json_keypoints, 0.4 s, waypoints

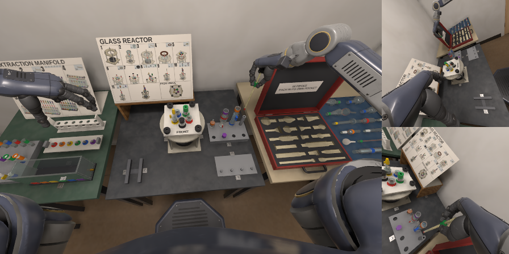R 537 -299 320, 0 0 -100, 86 50 0, 6, tips 15 35 124, 23 54 125, 7 58 125, -10 41 56, -22 41 51. L 369 295 404, 0 0 -100, -44 90 0, 96, tips 15 11 123, 24 -105 124, 6 -105 125, -10 -40 66, -22 -39 59. Base. Camera 103 -6 719, 53 -4 -84, -8 -100 0
{"right": {"points": [537.3, -299.6, 440.0, 526.2, -305.8, 320.0, 548.4, -292.9, 320.0], "thumb": [15.0, 35.5, 124.2], "index": [23.5, 54.1, 125.1], "middle": [6.7, 58.0, 125.2], "ring": [-10.2, 41.5, 56.2], "little": [-21.6, 41.3, 51.4]}, "left": {"points": [368.7, 295.0, 524.5, 343.5, 346.9, 404.3, 394.1, 242.5, 404.6], "thumb": [15.1, 11.3, 123.3], "index": [23.7, -105.1, 124.4], "middle": [6.0, -105.1, 125.5], "ring": [-9.7, -39.8, 65.7], "little": [-21.6, -39.3, 59.3]}, "base": [0.0, 0.0, 0.000]}

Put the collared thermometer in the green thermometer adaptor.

{"right": {"points": [512.7, -204.4, 504.3, 503.8, -209.0, 384.3, 521.1, -199.0, 384.3], "thumb": [17.1, 50.9, 118.0], "index": [21.8, 46.9, 122.3], "middle": [5.8, 49.6, 121.3], "ring": [-10.3, 42.5, 55.7], "little": [-21.2, 41.3, 51.4]}, "left": {"points": [368.8, 295.6, 524.3, 343.5, 347.3, 404.1, 394.1, 242.9, 404.6], "thumb": [14.7, 11.3, 123.4], "index": [23.6, -105.2, 125.0], "middle": [6.4, -105.1, 125.4], "ring": [-9.9, -40.0, 65.0], "little": [-21.2, -39.0, 59.3]}, "base": [0.0, 0.1, 0.000]}
